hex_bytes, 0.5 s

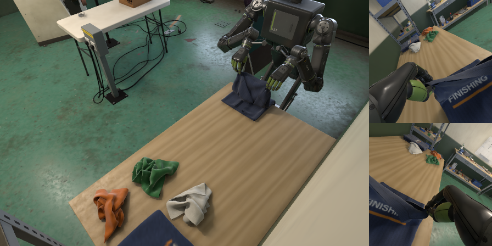R 303 867 1157, 1 98 -19, -73 -13 -67, 0, tips 13 47 123, 22 55 127, 3 46 123, -12 47 121, -28 49 109. L 448 865 1005, -19 98 1, 72 14 68, 0, tips 17 -48 121, 21 -59 125, 4 -55 125, -13 -51 122, -27 -53 109. Base. Camera 1849, -3 76 65, 100 5 0

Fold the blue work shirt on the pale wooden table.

80E66F74F7417EF7E8FFF8008008008008008008008008008008008008008008008229737558C0801817FFF800800800800800800800800800800800800800800800800800800
